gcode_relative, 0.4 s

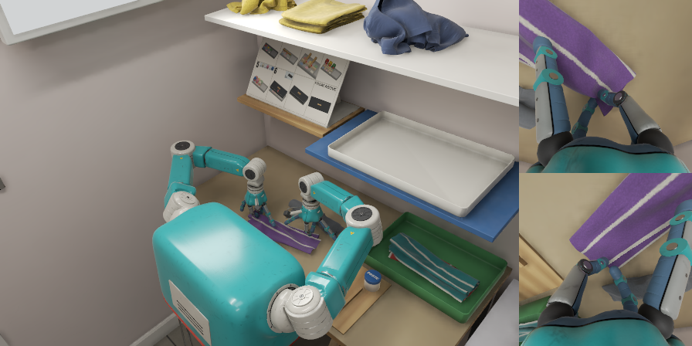R 430 66 48, -8 -3 -100, 94 32 -9, 7, tips 0 -3 123, 96 0 109, 0 18 123, -96 0 109. L 353 275 49, -9 -1 -100, -99 -15 9, 0, tips 0 -6 120, 85 0 117, 0 -20 121, -75 0 122. Base. Camera -380 -707 1153, 50 63 -59, 74 -66 -8

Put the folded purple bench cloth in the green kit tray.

T1 G91 G1 X1.3 Y0.8 Z-0.6 A0.0 B0.0 C0.0 S13.7
T1 M100 (thumb) 0.0 -12.0 1.2
T1 M100 (middle) 0.0 2.7 0.2
T2 G91 G1 X0.0 Y0.0 Z0.0 A0.0 B0.0 C0.0 S0.0
